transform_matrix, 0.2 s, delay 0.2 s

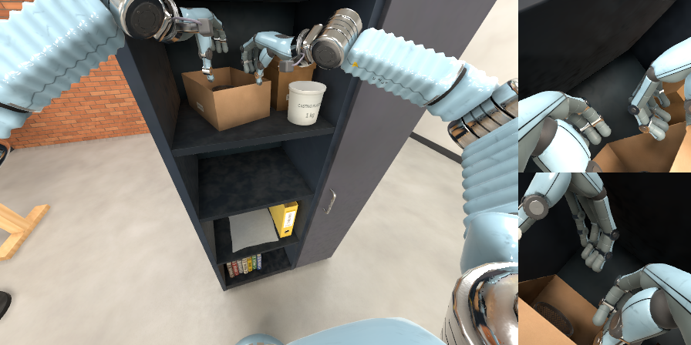R 645 -163 1464, 44 17 -88, 81 36 47, 35, tips 16 64 127, 25 115 127, 6 115 127, -11 116 122, -27 119 106. L 641 -58 1501, 35 -21 -91, -82 39 -41, 101, tips 16 -30 127, 25 -148 127, 6 -148 127, -11 -149 122, -28 -151 106. Camera 94 -23 1579, 72 -20 -66, -27 -96 0
right matrix: -0.394 0.808 0.439 0.645 0.919 0.356 0.169 -0.163 -0.020 0.470 -0.883 1.464; gripper: 0.035; thumb: 0.016 0.064 0.127; index: 0.025 0.115 0.127; middle: 0.006 0.115 0.127; ring: -0.011 0.116 0.122; little: -0.027 0.119 0.106
left matrix: -0.445 -0.825 0.348 0.641 -0.895 0.393 -0.213 -0.058 0.039 -0.406 -0.913 1.501; gripper: 0.101; thumb: 0.016 -0.030 0.127; index: 0.025 -0.148 0.127; middle: 0.006 -0.148 0.127; ring: -0.011 -0.149 0.122; little: -0.028 -0.151 0.106

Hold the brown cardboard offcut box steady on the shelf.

right matrix: -0.394 0.830 0.396 0.653 0.919 0.361 0.157 -0.164 -0.013 0.425 -0.905 1.456; thumb: 0.016 0.063 0.127; little: -0.027 0.118 0.106
left matrix: -0.437 -0.828 0.352 0.656 -0.899 0.388 -0.203 -0.061 0.031 -0.405 -0.914 1.498; thumb: 0.016 -0.030 0.126; index: 0.025 -0.147 0.127; ring: -0.011 -0.148 0.122
